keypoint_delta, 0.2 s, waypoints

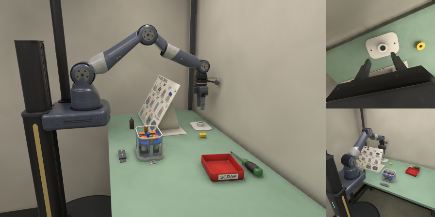R 212 335 1265, 1 100 0, 16 0 -99, 60. Base. Camera 1276, 0 27 96, 100 0 0

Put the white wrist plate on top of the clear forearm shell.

R500507499 B500500500
